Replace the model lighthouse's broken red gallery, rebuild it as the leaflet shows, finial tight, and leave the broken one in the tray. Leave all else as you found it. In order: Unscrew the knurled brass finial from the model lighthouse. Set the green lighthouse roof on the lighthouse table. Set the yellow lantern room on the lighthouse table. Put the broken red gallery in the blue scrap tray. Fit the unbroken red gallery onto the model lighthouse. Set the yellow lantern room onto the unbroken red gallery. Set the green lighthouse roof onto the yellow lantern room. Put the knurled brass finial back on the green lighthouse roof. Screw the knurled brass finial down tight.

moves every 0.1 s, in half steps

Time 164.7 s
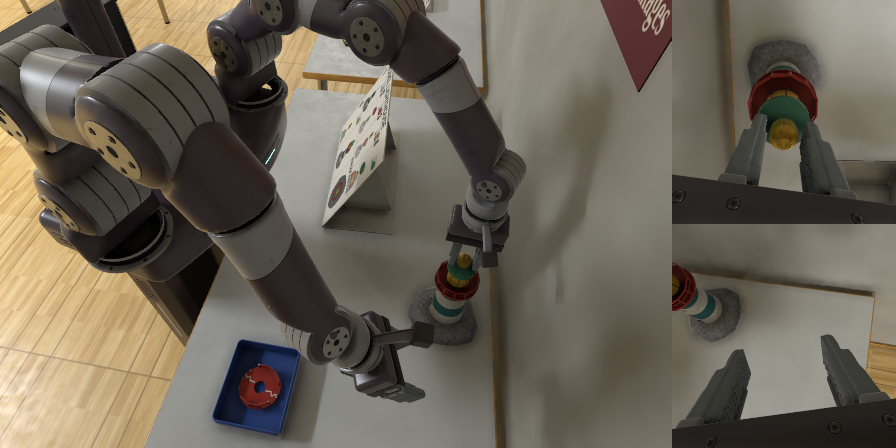C552 R524664307554584509516500401068e463553318 L558675362499600500402499518034e514572392

L498498500500400498500
L498498502500438498500
L498498502500478500500
hold
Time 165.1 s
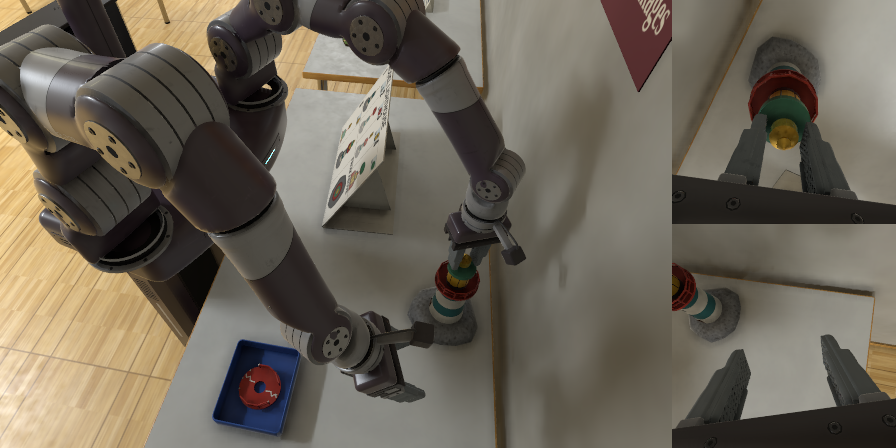C552 R524664307554584509516500401068e463553318 L558675362499600500402500480034e514572392

L498498500500502500484
hold
L498498502
hold
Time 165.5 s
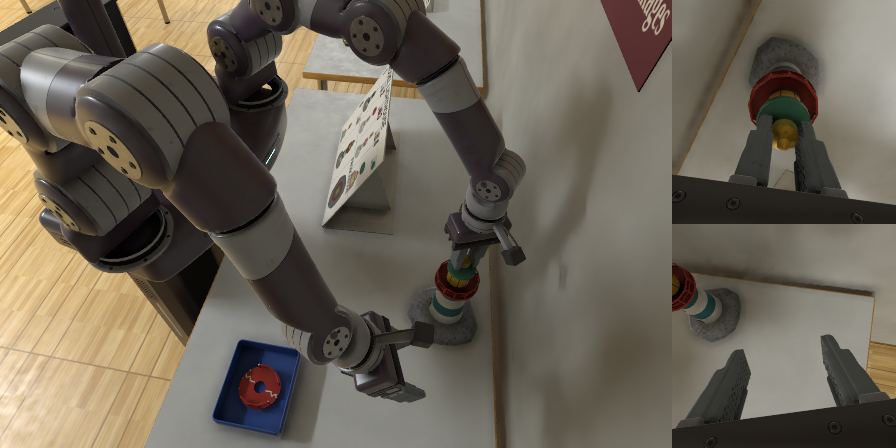C552 R524664307554584509516500401068e463553318 L558675362500600500402500481024e514572392

L498498502500508500500
L498498502500544500500
L498498502500584500500
L498498502500604500500
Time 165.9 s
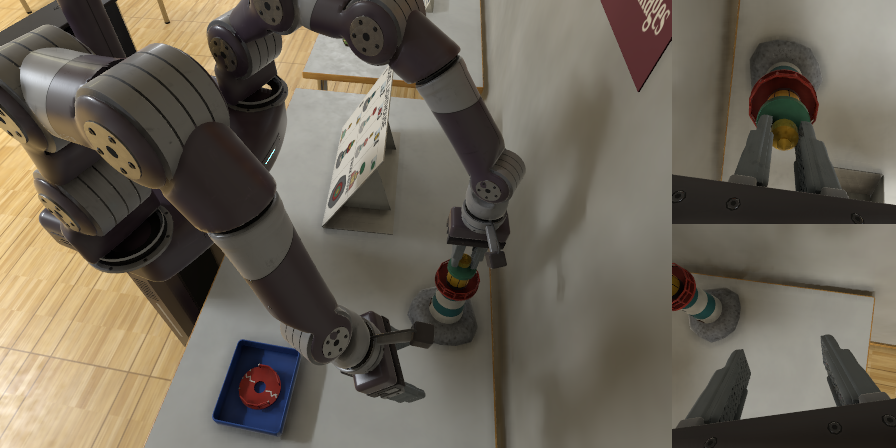C552 R524664307554584509516501401068e463553318 L558675362500600500403500524024e514572392

L498498502500606500500
L498498502500606500500
L498498502500608502500
L498498502500606502500
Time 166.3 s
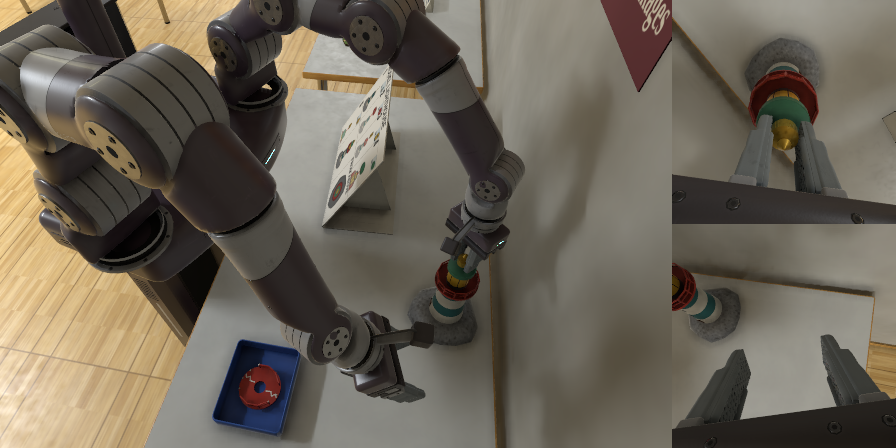C552 R524664307554584509516501401068e463553318 L558675362500600500451500587024e514572392

L498498502500606502500
L498498502500606502500
L498498502500608500500
L498498502500606500500
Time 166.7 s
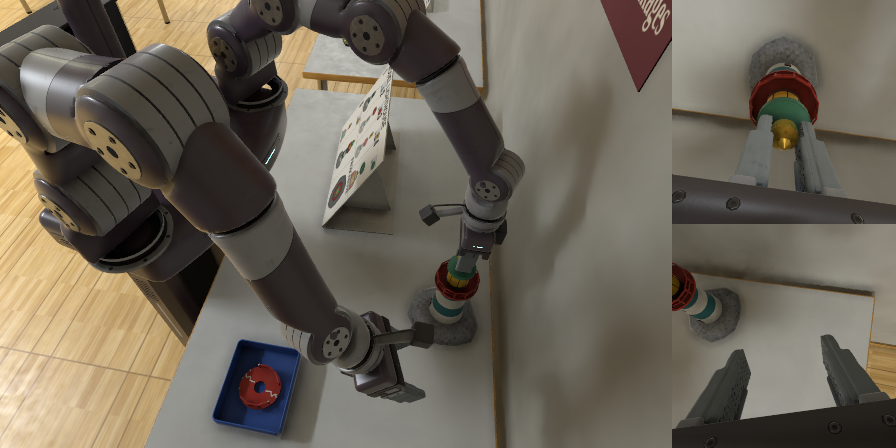C552 R524664306554584509516501401068e463553318 L558675362500600500530500595024e514572392

L498498502500606500500
L498498502500606502500
L498498502500606502500
L498498502500606500500
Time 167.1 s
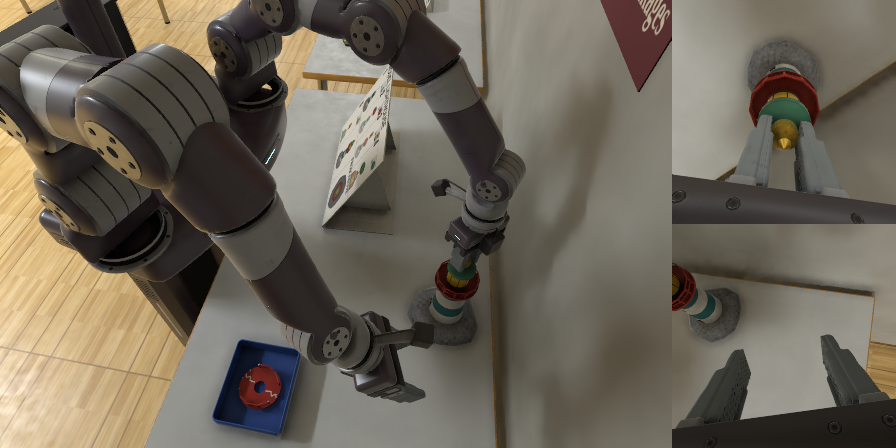C552 R524664306554584509516501401068e463553318 L558675362500600500585500553024e514572391

L498498502500608500500
L498498502500606500500
L498498502500606500500
L498498502500608502500
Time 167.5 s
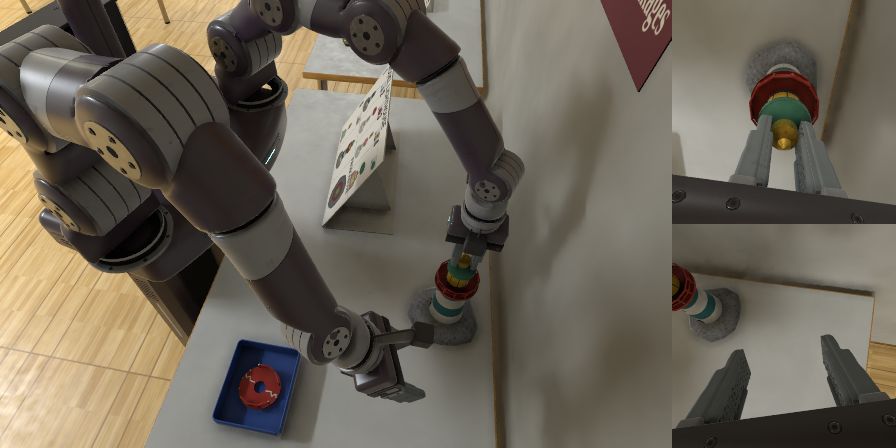C552 R524664307554584509516501401068e463553318 L558676362500600500594500465024e514572391

L498498502500606502500
L498498502500606502500
L498498502500606500500
L498498502500608500500
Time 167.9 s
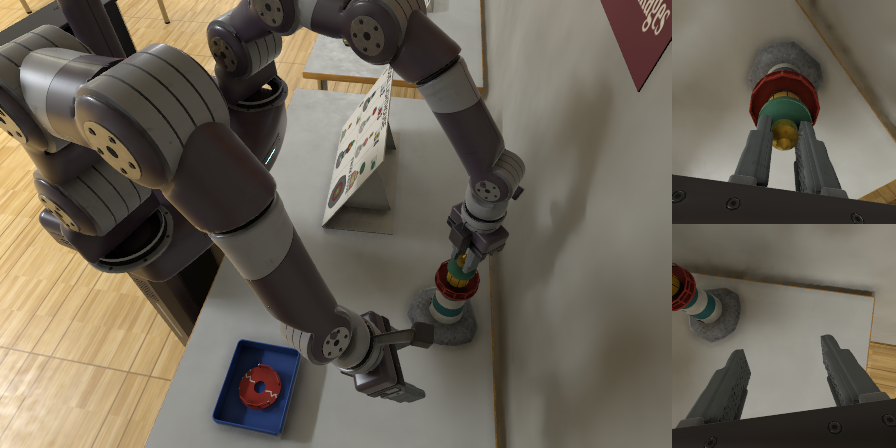C552 R524664306554584509516501401068e463553318 L558676362500600500539500408024e514572391

L498498502500606500500
L498498502500606502500
L498500502500600502500
L498498502500562500500
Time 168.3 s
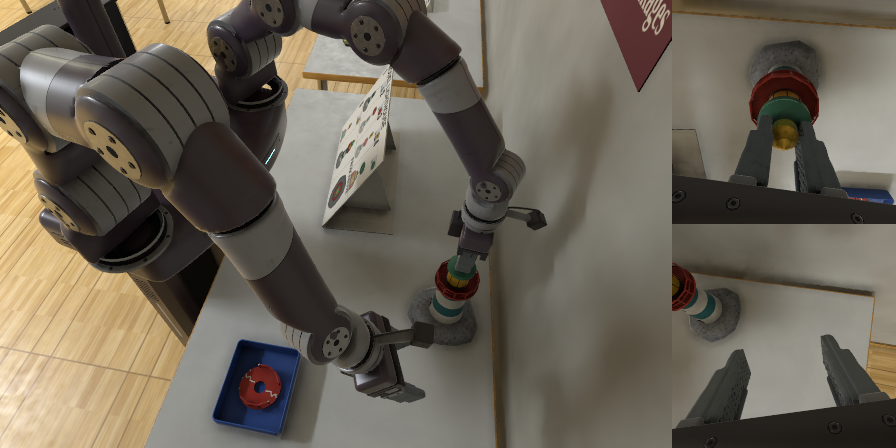C552 R524664307554584509516501401068e463553318 L558676362500600500471500404024e514572391

hold
hold
L498498502500500500500
hold
L498498502500500500510
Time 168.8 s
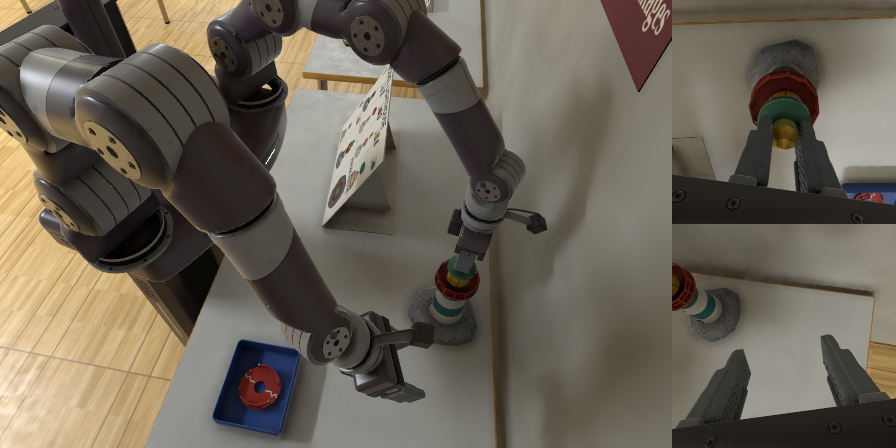C552 R524664306554584509516501401068e463553318 L558676362500600501462500408029e514572391

hold
L498498500498492500500
L498498500500454500500
L498498502500414500500
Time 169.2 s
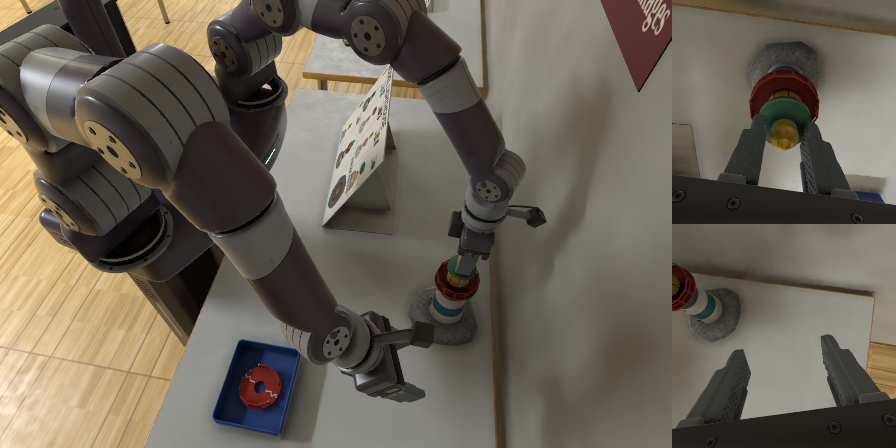C552 R524664307554584509516500401068e463553318 L558676362499600500485500401034e514572391

L498498502500398498500
L498498502500394498500
L498498500500394500500
L498498500500394500500
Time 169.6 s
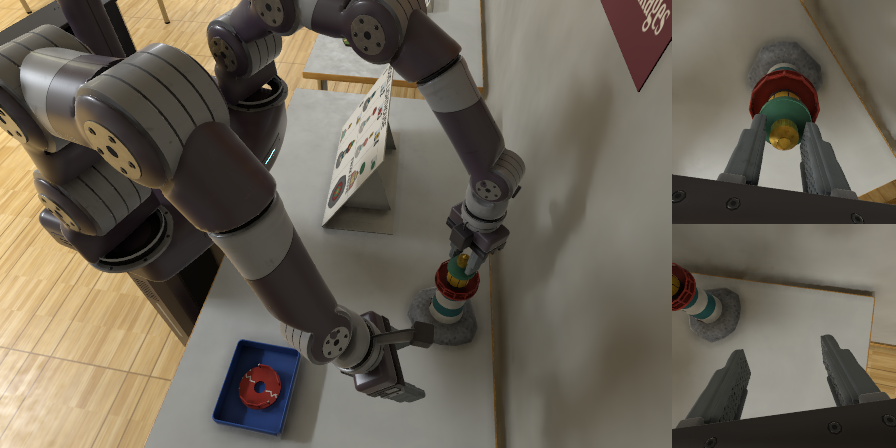C552 R524664307554584509516500401068e463553318 L558675362500600500561500421034e514572391

L498498502500394500500
L498498502500394500500
L498498502502392500500
L498498500502394500500
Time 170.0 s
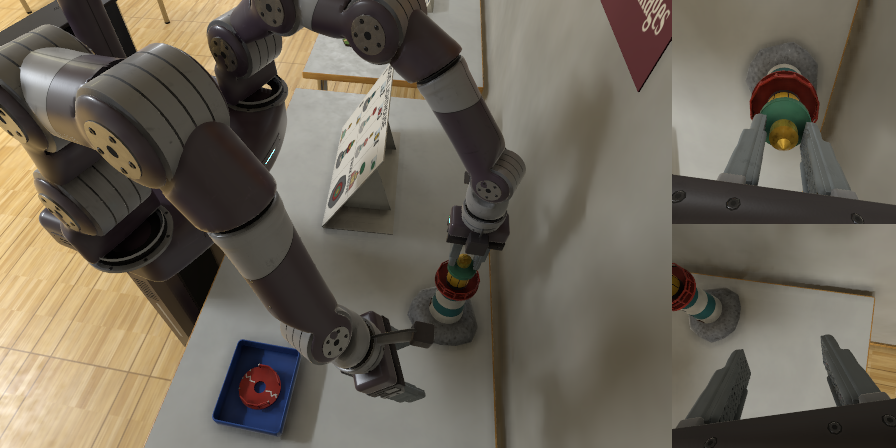C552 R524664307554584509516500401068e463553318 L558675362500600500600500491034e514572391

L498498500500394498500
L498498500500394498500
L498498502500394500500
L498498502500394500500
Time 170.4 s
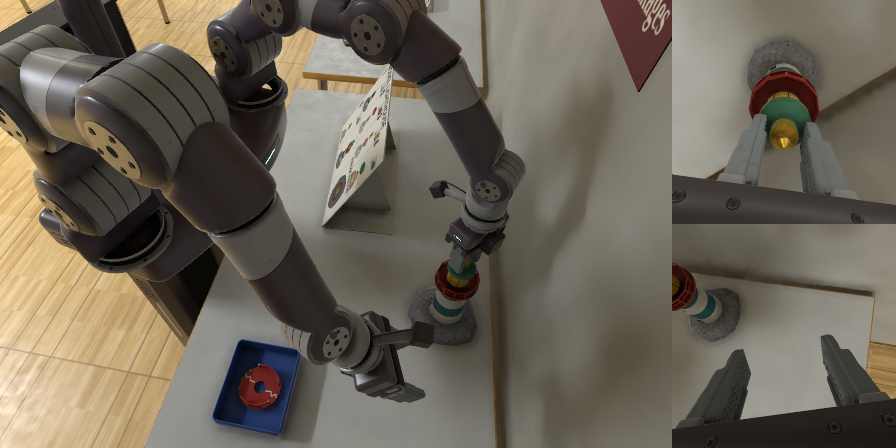C552 R524664307554584509516500401068e463553318 L558675362500600500575500566034e514572391

L498498502500394500500
L498498500500394498500
L498498500500394498500
L498498502500392500500
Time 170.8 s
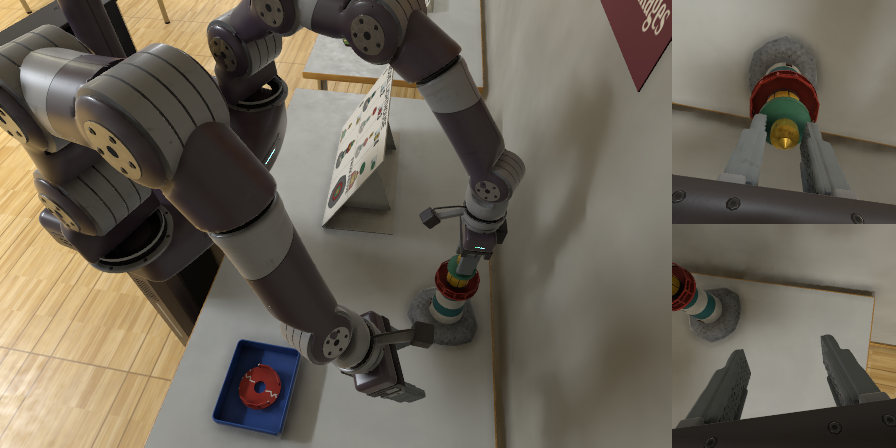C552 R524664307554584509516500401068e463553318 L558675362500600500514500599034e514571391

L498498502500392500500
L498498502500394498500
L498498502500396498500
L498498500500394498500
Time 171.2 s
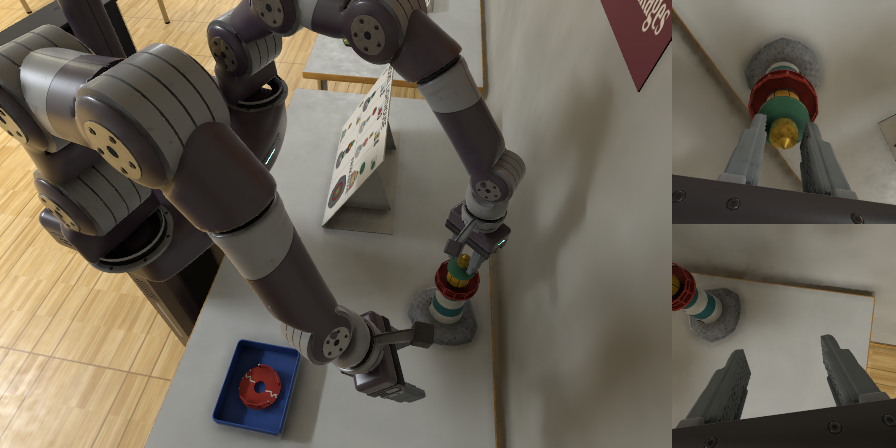C552 R524664307554584509516500401068e463553318 L558675362500600500430500571034e514571391

L498498500500394500500
L498498502500394500500
L498500502500394498500
L498498502500400498500
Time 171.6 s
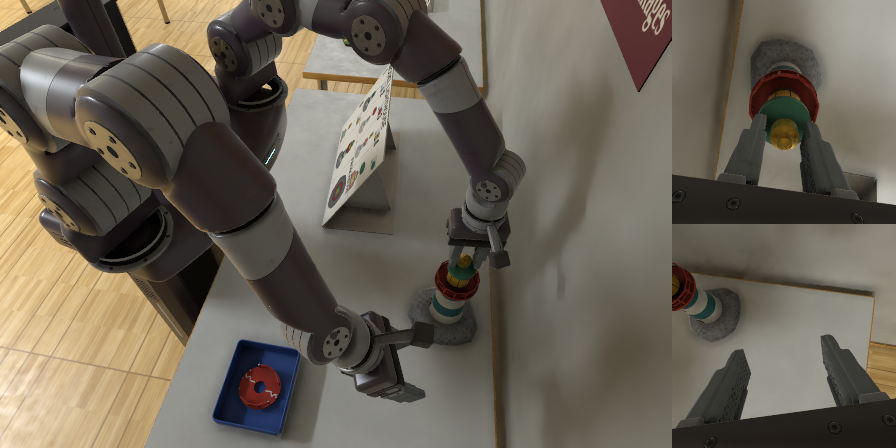C552 R524664307554584509516500401068e463553318 L558676362500600500400500499034e514572391

L498498500500438498500
L498498500500480500500
L497498503500498500500
L498498502500500500479
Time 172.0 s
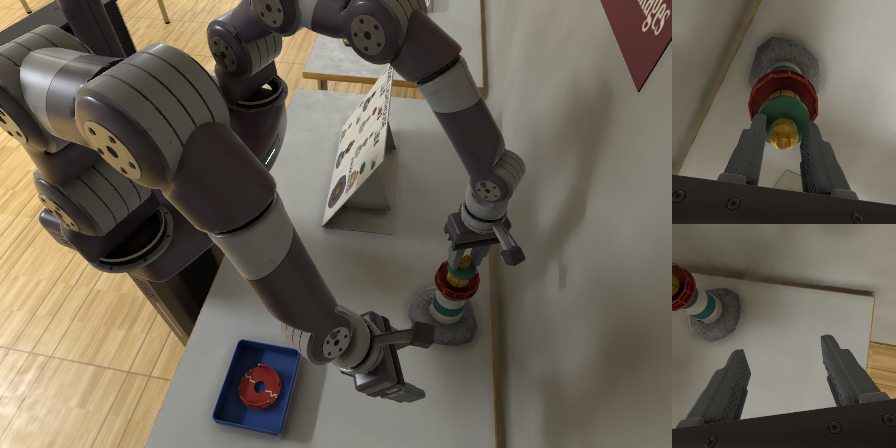C552 R524664307554584509516501401068e463553318 L558675362500600500402500481032e514571391

hold
hold
hold
L498498500500508500500
L498498500500542500500
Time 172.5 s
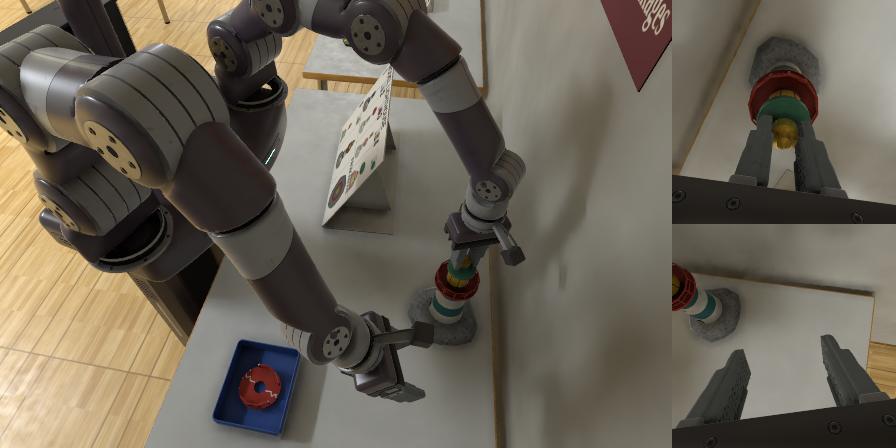C552 R524664307554584509516500401068e463553318 L558675362500600500402500481024e514572391

L498498500500580500500
L498498500498596500500
L498498500498598500500
L498498500500598500500
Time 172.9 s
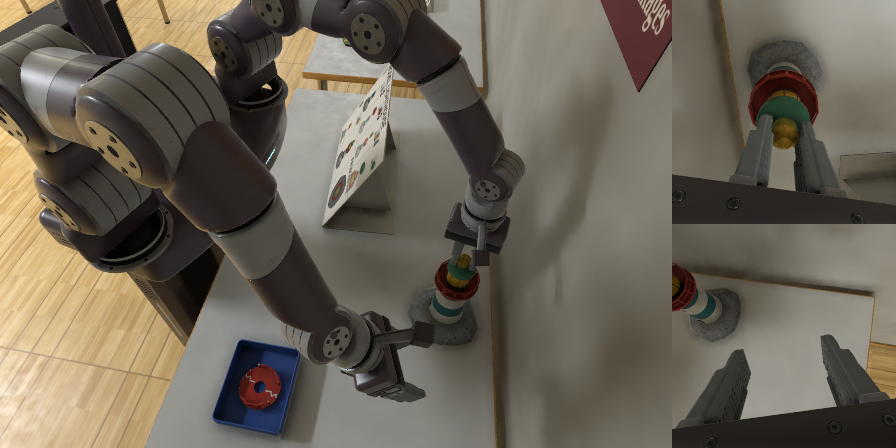C552 R524664307554584509516500401068e463553318 L558675362500600500412500548024e514571391

L498498500500598502500
L498498500500600502500
L498498500500598502500
L498500502500598500500
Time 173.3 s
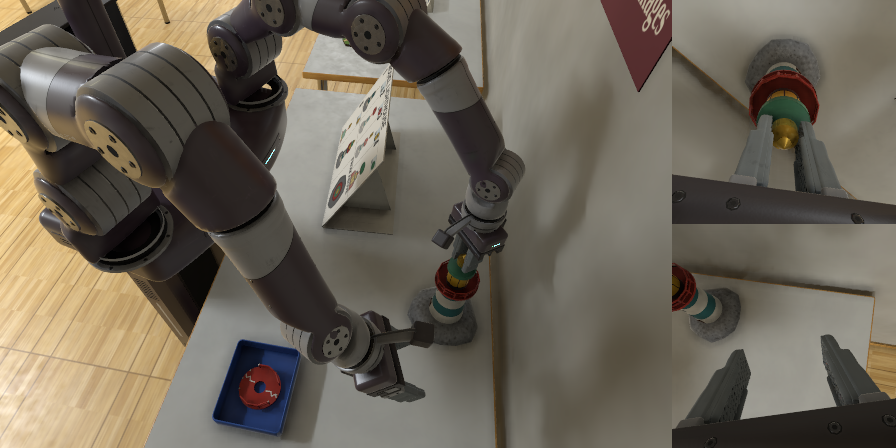C552 R524664307554584509516500401068e463553318 L558675362500600500469500595024e514571391

L498500502500598500500
L498500502500598500500
L498500502500598502500
L497500503500598502500
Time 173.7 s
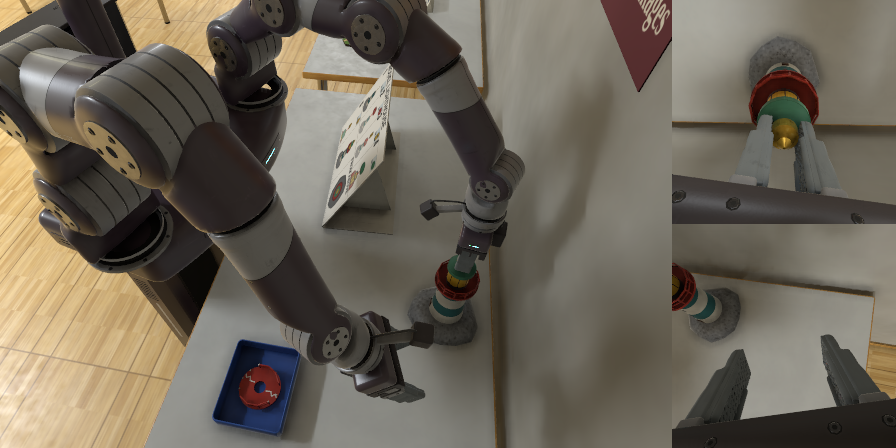C552 R524664306554584509516501401068e463553318 L558676362500600500542500591024e515571391

L498500502500598500500
L498500502500598500500
L498500502500600500500
L498500502500600500500
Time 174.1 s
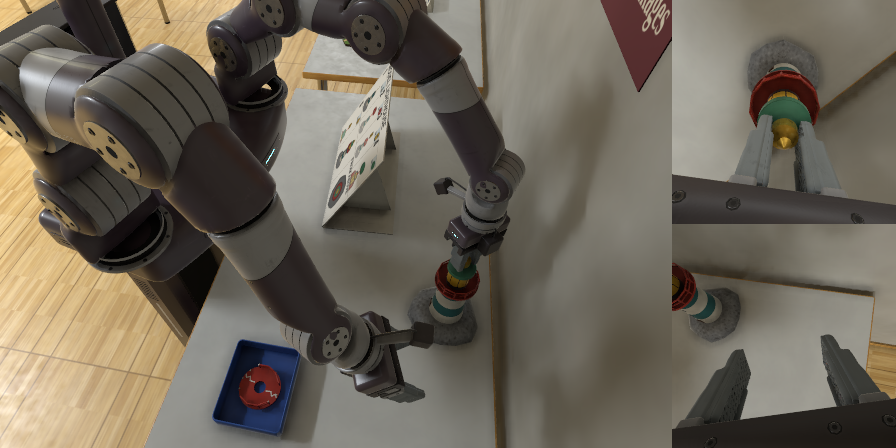C552 R524664306554584509516501401068e463553318 L558676362500600500589500546024e515571391

L498500502500598500500
L498500502500592502500
L498500502500582502500
L498500502500566500500
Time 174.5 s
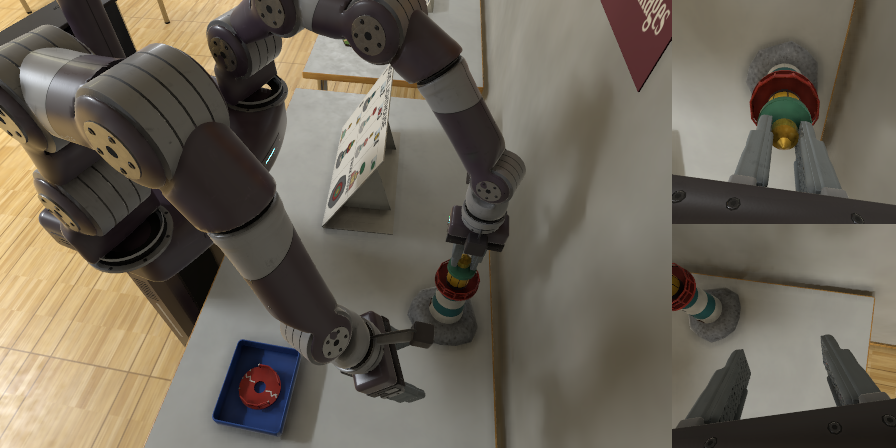C552 R524664307554584509516500401068e463553318 L558676362499600500595501469024e515572391

L498500502500552500500
L498498502500540500500
L498498500500530500500
L498498500500518500500
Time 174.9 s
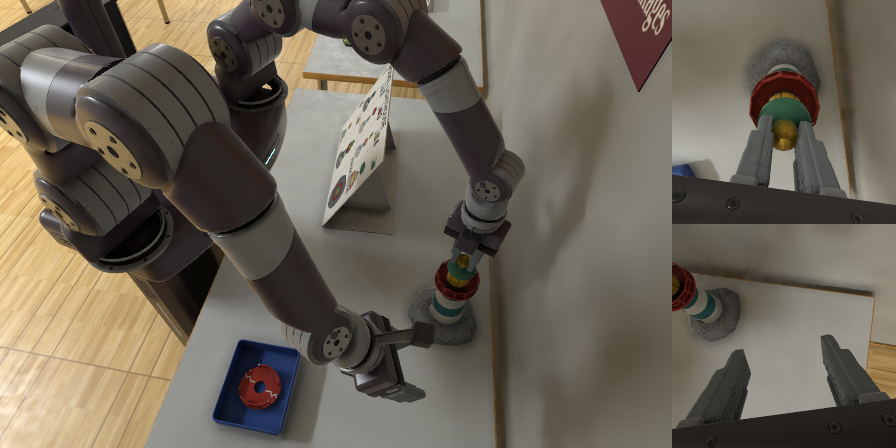C552 R524664307554584509516501401068e463553318 L558676362500600500582500443023e515571391

hold
hold
L498498500500530500500
L498498500500558500500
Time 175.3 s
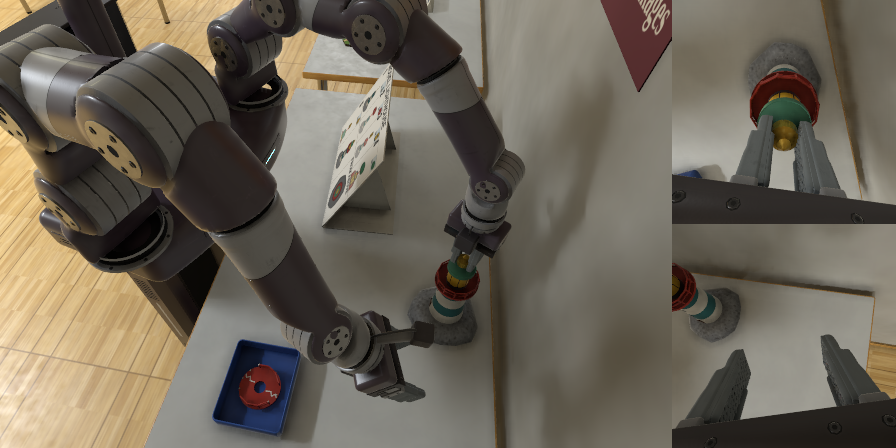C552 R524664307554584509516500401068e463553318 L558676362500600500574500432023e515571391

L496498501500568502500
L498498500498572502500
L498498502498572500500
L498498502500566500500
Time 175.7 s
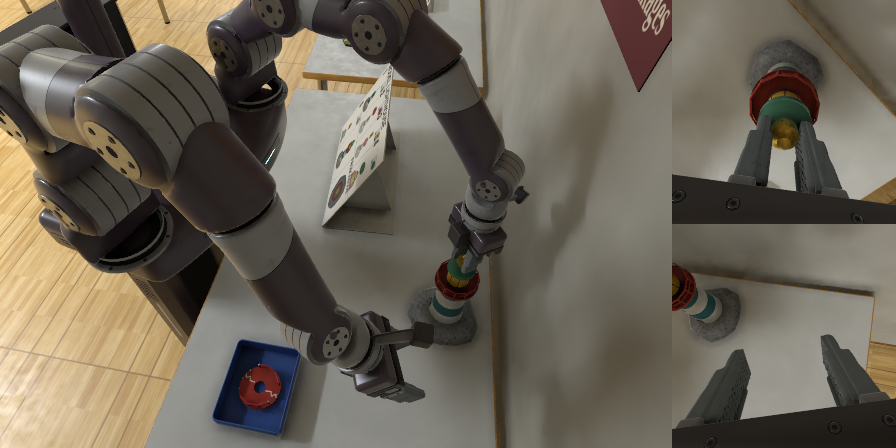C552 R524664307554584509516500401068e463553318 L558676362500600500530500405025e515571391

L498498502500540500500
L498498502500514500500
hold
hold
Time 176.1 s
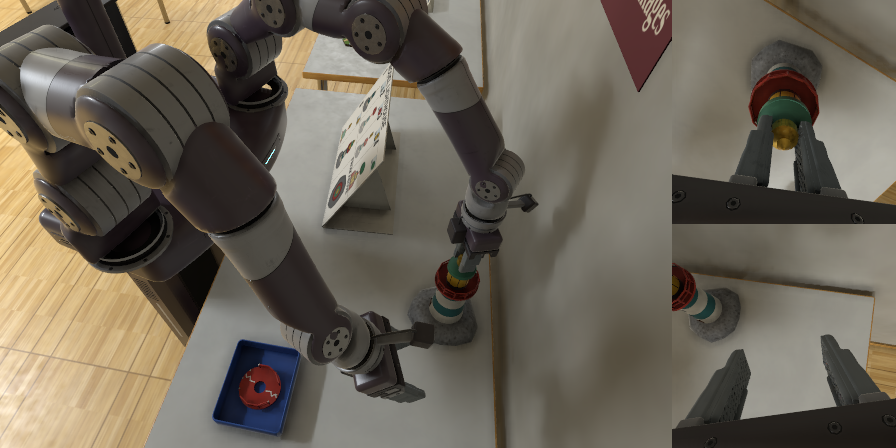C552 R524664306554584509516501401068e463553318 L558676362500600500513500401024e515571391

L498498502500500500521
hold
hold
hold
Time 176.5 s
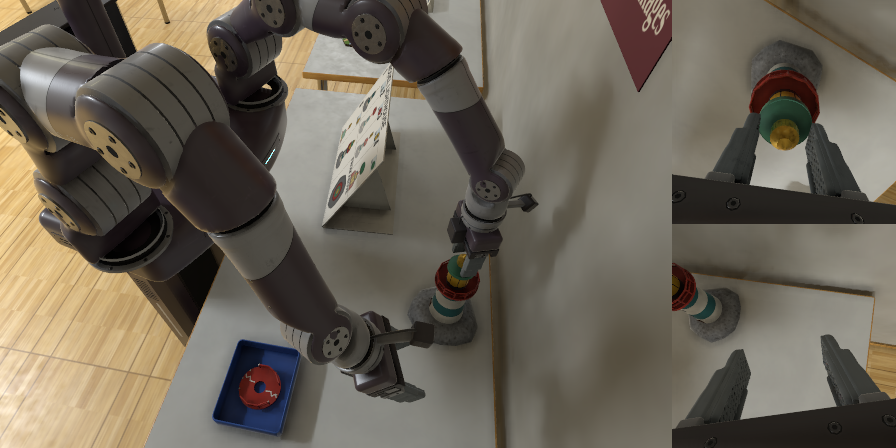C552 R524664307554584509516500401068e463553318 L558676362500600500513500401045e515571391

L498488500
L498470500
L497454507500498498500
L497446515499496496500
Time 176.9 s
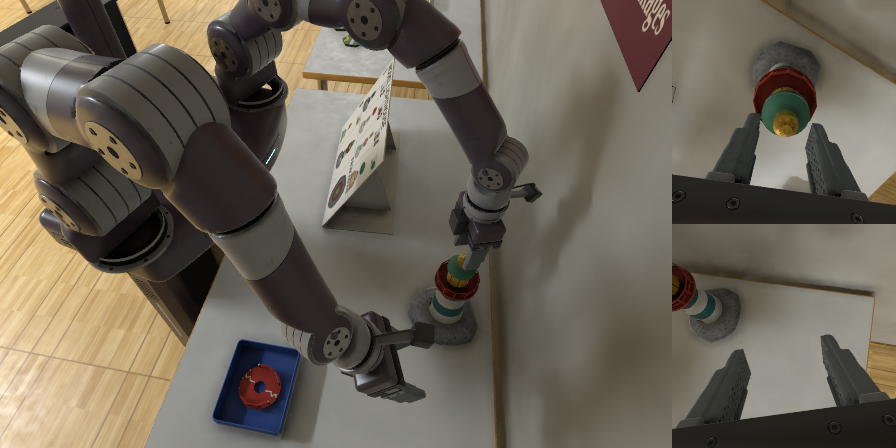C552 R524664306554584509516501401068e463553318 L558669363501600499514499401045e513567392

L496452531496490493540
L496468550491484488540
L495480564488480484535
L494488577488478482500
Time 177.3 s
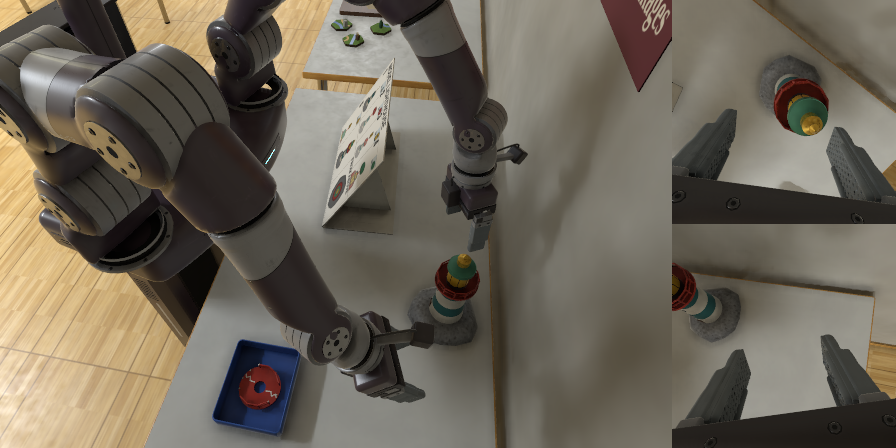C552 R524664307554584509516501401068e463553318 L557662374512599493526490404094e508556400

L493492581488476480500
L494492579490474480500
L494492577490472480500
L496492579490472480500
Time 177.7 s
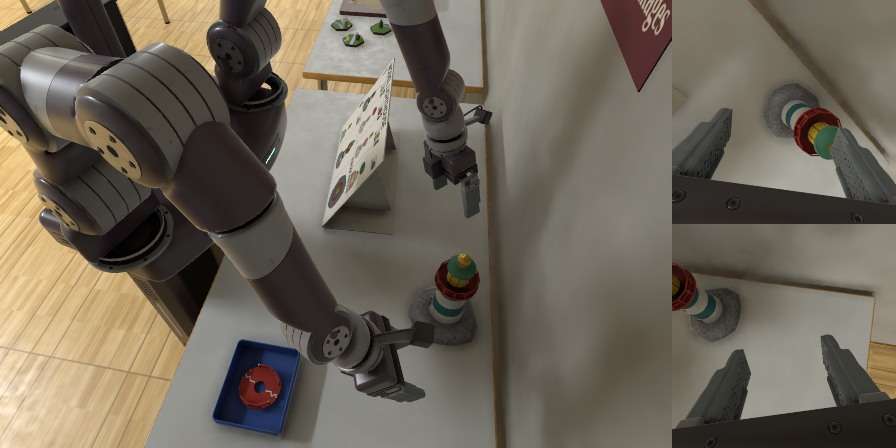C552 R524664307554584509516501401068e463553318 L556661392529595489542477412094e503549411

L496492577491474479500
L496492575492476481500
L497492562493478485500
L497494546496484489500
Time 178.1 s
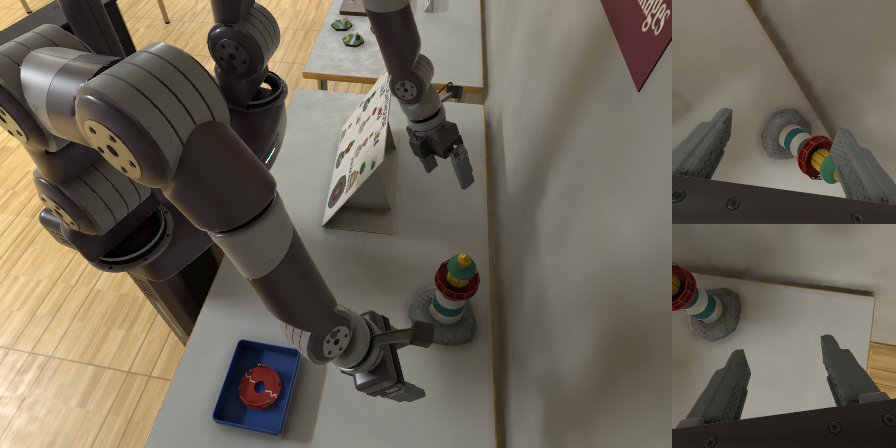C552 R524664307554584509516501401068e463554318 L555659406543589488553465423094e496548420

L500496531498490492500
hold
hold
hold
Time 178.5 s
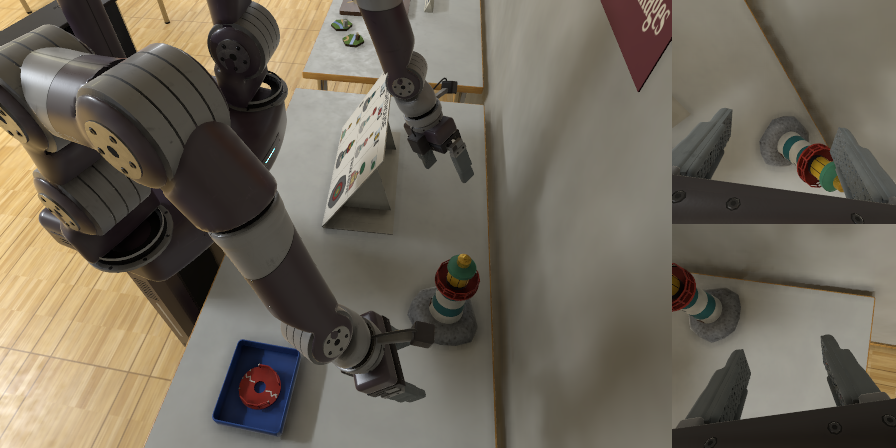C552 R524664307554584509516500401068e464554318 L556659408546588489554463424094e493549423

hold
hold
hold
hold
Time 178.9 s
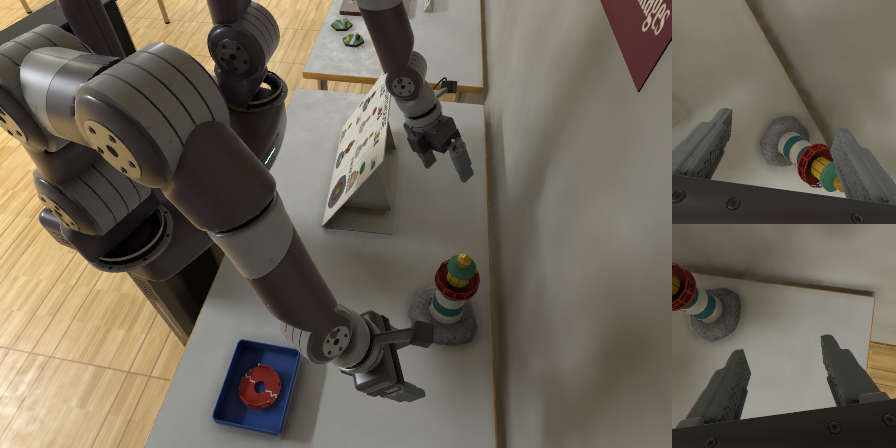C552 R524664307554584509516500401068e463554318 L555659408546588489554463424094e493549423

hold
hold
hold
hold
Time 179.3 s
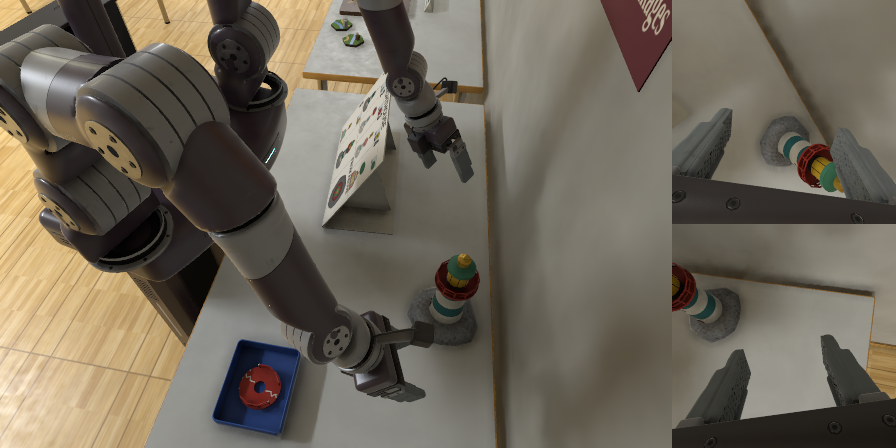C552 R524664307554584509516500401068e463554318 L555659408545588489554463424094e493549423

hold
hold
hold
hold
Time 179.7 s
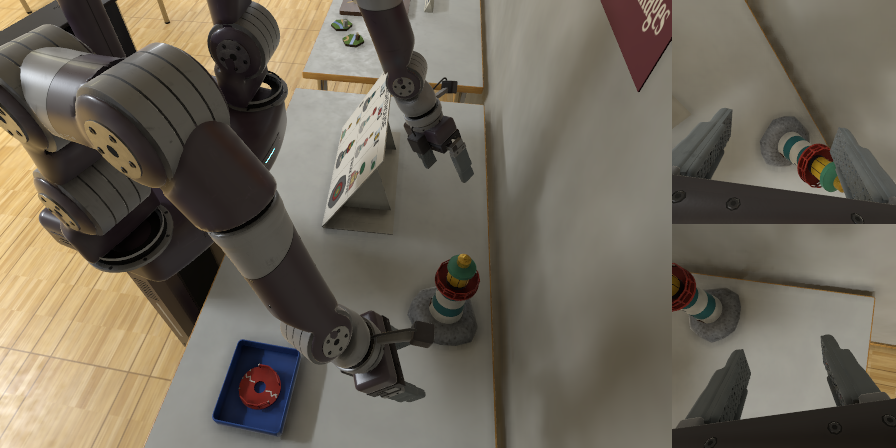C552 R524664307554584509516500401068e463554318 L555659408545588489554463424094e493549423

done
